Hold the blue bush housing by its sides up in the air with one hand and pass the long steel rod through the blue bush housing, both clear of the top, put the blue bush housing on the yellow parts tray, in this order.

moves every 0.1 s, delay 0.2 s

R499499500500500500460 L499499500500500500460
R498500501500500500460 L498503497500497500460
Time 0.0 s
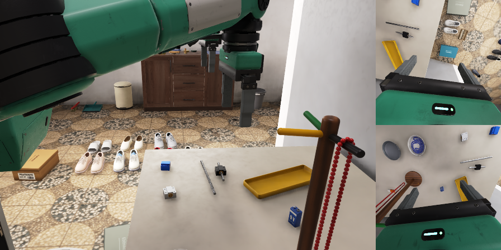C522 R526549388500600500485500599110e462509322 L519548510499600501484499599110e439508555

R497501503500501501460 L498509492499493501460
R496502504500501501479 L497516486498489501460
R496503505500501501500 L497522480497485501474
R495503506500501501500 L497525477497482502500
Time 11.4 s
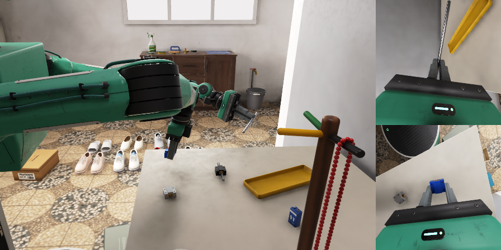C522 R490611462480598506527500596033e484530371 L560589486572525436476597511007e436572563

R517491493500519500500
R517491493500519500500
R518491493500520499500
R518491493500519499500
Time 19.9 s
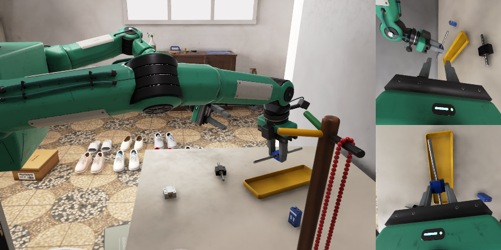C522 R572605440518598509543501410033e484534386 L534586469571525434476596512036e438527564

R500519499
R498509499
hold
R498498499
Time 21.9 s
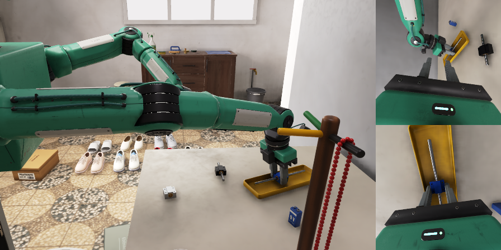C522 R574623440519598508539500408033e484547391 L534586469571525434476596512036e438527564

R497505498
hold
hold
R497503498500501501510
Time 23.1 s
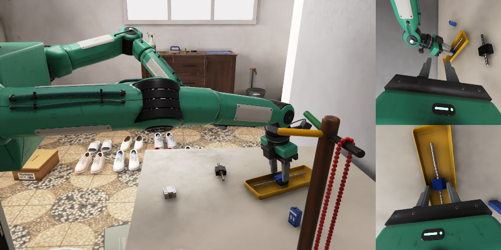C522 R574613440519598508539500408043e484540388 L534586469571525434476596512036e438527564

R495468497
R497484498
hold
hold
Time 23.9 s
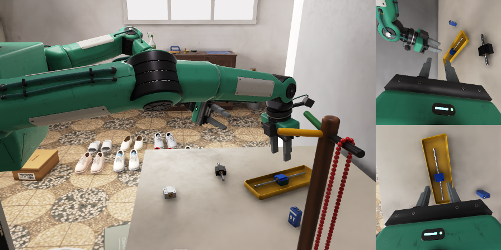C522 R572600439519598508539500408043e483530385 L534586469571525434476596512036e438527564

hold
hold
hold
hold
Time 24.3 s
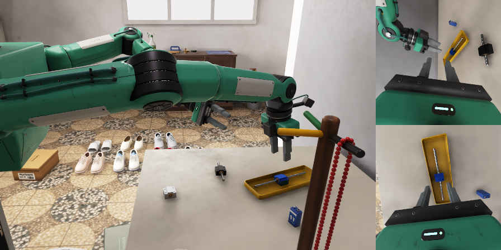C522 R572600439519598508539500408043e483530385 L534586469571525434476596512036e438527564

done
